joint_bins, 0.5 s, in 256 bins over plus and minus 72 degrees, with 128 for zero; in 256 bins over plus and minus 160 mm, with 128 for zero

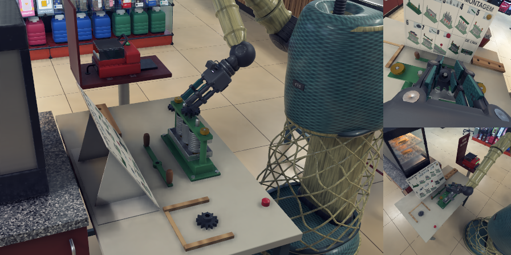R joints 139 18 50 128 65 67 123, 687 -19 223, 77 -15 -63, -19 -98 0, 27. Torso joints 544. Base. Camera 1485 1159 969, -48 -71 -51, -84 54 4

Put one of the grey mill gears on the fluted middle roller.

126 127 127 128 126 128 130 35 128 128 128 128
